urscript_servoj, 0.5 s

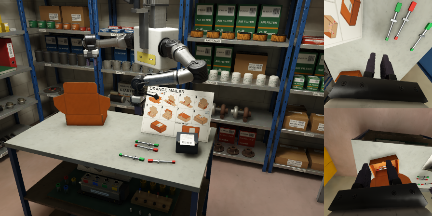R joints 70 63 -60 134 92 -105 24, 371 -274 338, 0 0 -100, -71 71 0, 40. L joints 70 69 -88 119 76 -79 -6, 418 344 181, 0 -1 -100, 84 54 0, 17. Torso joints 482. Base. Camera 1208 1398 759, -62 -68 -39, -74 67 2
servoj([1.2190, 1.1004, -1.0471, 2.3374, 1.6007, -1.8276, 0.4123]) # right
rq_move(147) # right
servoj([1.2250, 1.2025, -1.5404, 2.0698, 1.3225, -1.3704, -0.1085]) # left
rq_move(210) # left
set_torso([0.482])
set_base([0.000, 0.000, 0.0000])

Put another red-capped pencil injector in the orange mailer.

servoj([1.2196, 1.1006, -1.0473, 2.3370, 1.6009, -1.8286, 0.4118]) # right
servoj([1.1884, 1.3429, -1.5111, 1.8553, 1.3979, -1.2963, -0.5305]) # left
